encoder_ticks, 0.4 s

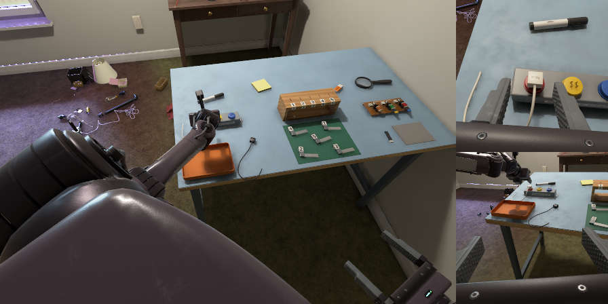R joints 17 64 -55 109 -17 28 -141, 415 -76 270, 24 94 -23, 97 -25 -2, 110. L joints 11 24 6 57 18 -35 -144, 549 611 101, 44 62 -64, 81 -58 0, 47. Torso joints 916. Camera 109 52 818, 43 41 -81, 69 -72 0
2240,2775,1426,3284,1853,2371,438,110,2171,2320,2114,2701,2248,1647,408,47,916

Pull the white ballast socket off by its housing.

2241,2774,1426,3284,1852,2371,438,110,2182,2321,2113,2678,2240,1661,412,47,916
